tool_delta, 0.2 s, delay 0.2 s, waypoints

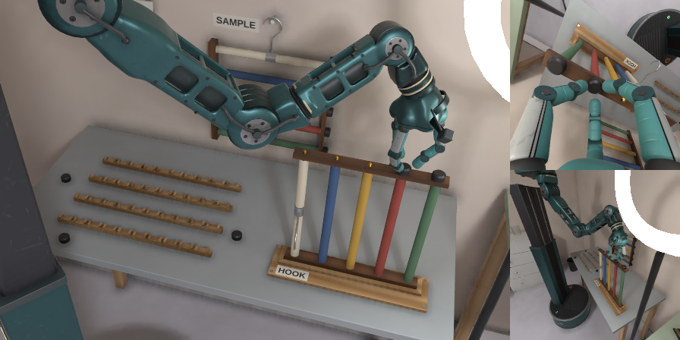R 301 680 847, -1 100 0, -97 -1 25, 26, tips 0 -21 152, 19 11 152, -18 10 152. Base. Camera 1759, 1 64 76, 100 -2 0

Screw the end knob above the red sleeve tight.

R500499502501499475501t500500500i500500500m501500500 B500500500
